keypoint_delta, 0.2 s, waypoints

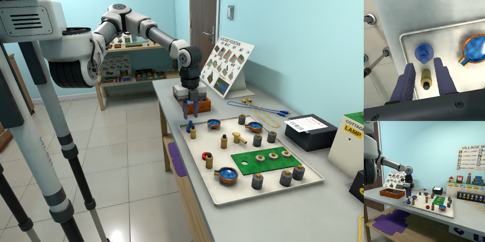R 19 384 744, -1 100 0, 96 1 29, 30. Base. Camera 1262, -2 48 88, 100 4 0

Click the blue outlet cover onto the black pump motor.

R500513501 B500500500
